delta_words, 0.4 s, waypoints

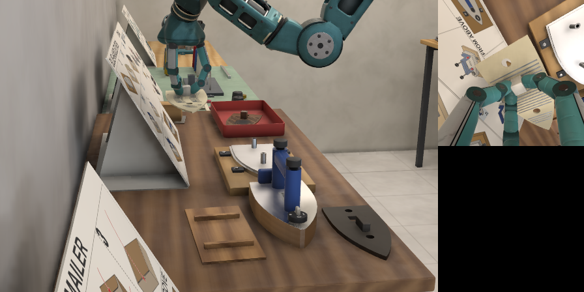R -82 278 1344, -3 100 -2, 61 0 -79, 8, tips 0 -6 153, 22 13 151, -5 3 153. Base. Camera 452, 0 29 96, 100 0 0

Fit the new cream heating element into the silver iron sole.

R right 0 tipaway 0 open 9t500524484i474485485m530483475 B489500500
